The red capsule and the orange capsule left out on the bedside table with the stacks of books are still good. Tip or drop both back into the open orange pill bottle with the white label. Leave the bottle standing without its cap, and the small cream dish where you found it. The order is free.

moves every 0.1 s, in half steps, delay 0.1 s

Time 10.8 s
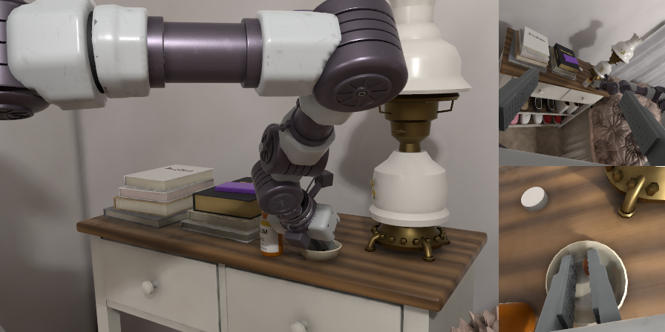C510 R535581481542567561582500443016e528495388 L350483469588522541547458422104e259508402

hold
hold
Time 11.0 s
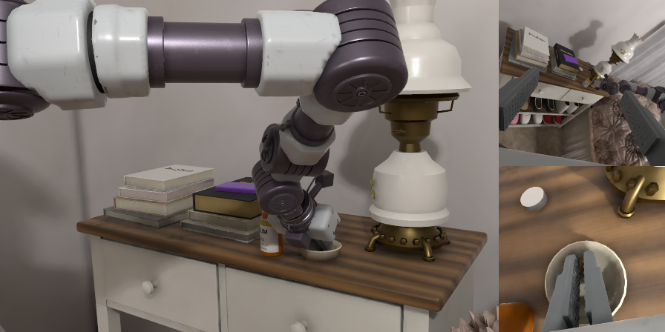C510 R535581481542567561582500443008e528495388 L350483469588522541547458422104e259508402

hold
R498498499500500500497
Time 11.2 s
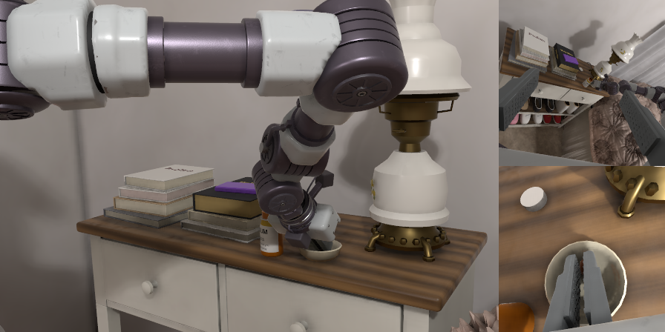C510 R535581481542567561582500443007e528495388 L350483469588522541547458422104e259508402

R498494499
R497476498
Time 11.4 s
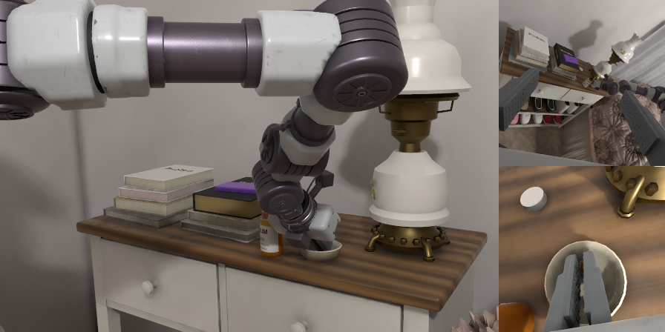C510 R535581481542567561582500443007e528495388 L350483469588522541547458422104e259508402

R492454497
R477432501
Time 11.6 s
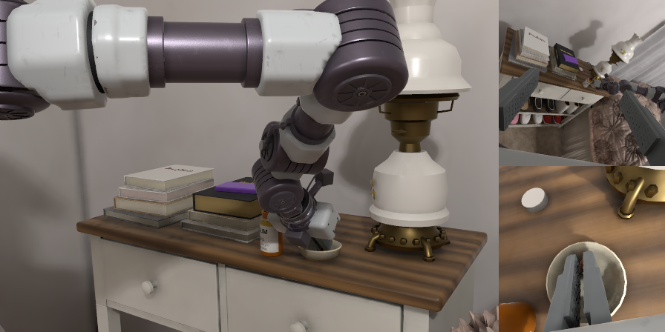C510 R535580481542567561582500443006e528495387 L350483469588522541547458422104e259508402

R460416504
R442412505
